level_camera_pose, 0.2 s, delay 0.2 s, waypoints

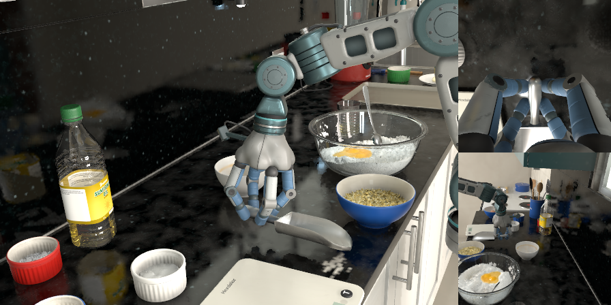R 25 454 832, -18 98 -10, 96 19 20, 27, tips 0 -24 157, 25 0 157, 0 22 157, -22 0 157. Camera 509, -2 37 93, 100 7 0
R506613458482598490596519520027t500500500i500500500m500500500r500500500

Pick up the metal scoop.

R506611458482598489596519519012t500521490i469500483m500471483r529500483
